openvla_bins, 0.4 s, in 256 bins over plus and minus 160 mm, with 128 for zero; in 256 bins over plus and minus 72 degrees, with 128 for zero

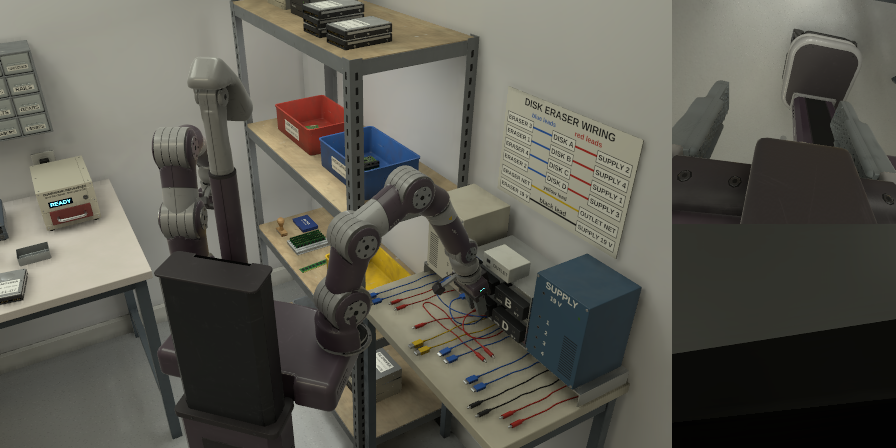R 383 223 1685, 32 72 61, 46 45 -77, 22. L -327 13 1758, 3 86 51, 95 13 -29, 94. Base. Camera 1138, -4 -86 -51

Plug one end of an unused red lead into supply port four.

117 112 107 131 138 139 60 128 128 128 128 128 128 255 128 128 128
